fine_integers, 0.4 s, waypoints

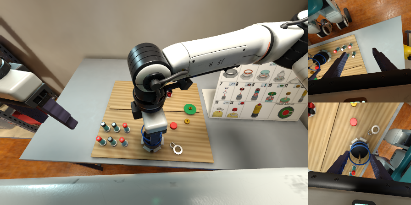R 299 1 938, 0 0 -100, -98 -20 0, 71. L 300 264 1024, 0 0 -100, 24 97 0, 86. Base. Head -2 55. Camera 142 -3 1324, 57 -2 -82, -4 -100 0
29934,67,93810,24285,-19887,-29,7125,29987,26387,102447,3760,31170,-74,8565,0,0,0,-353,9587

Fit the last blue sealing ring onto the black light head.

29999,8,90725,24042,-20189,-27,6128,29981,26388,102446,3759,31168,-76,8565,-3,1,1,-330,9583
